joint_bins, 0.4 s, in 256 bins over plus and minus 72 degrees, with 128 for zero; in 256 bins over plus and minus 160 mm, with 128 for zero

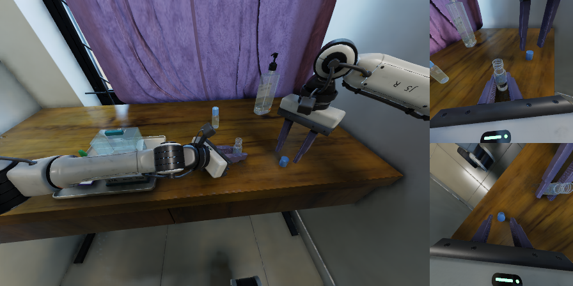R joints 96 55 -81 106 -83 102 -72, 441 -269 58, 1 0 -100, 83 56 0, 49. L joints 75 27 -90 111 -144 35 46, 488 -130 23, 44 -76 -47, -86 -50 0, 27. Torso joints 155. Base. Head -6 42. Camera 153 -9 380, 74 -8 -67, -10 -99 0

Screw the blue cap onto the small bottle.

123 129 126 130 124 123 128 98 128 128 128 128 128 128 128 1 128 128 128 128 128 128
